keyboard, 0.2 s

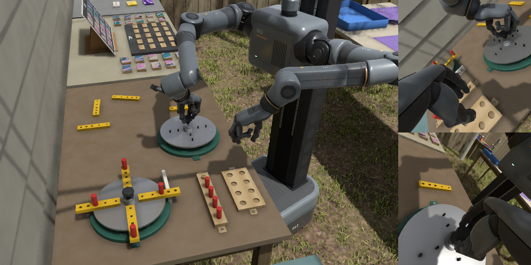R -44 772 1175, -2 100 2, 57 -1 82, 27, tips 17 24 123, 25 67 124, 6 67 124, -13 42 57. L 151 707 953, 0 100 0, 100 0 2, 33, tips 17 -22 124, 26 -72 125, 6 -71 125, -13 -40 66. Base. Camera 871, 0 58 81, 100 0 0

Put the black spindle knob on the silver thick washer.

R> f4 x15 L> x1
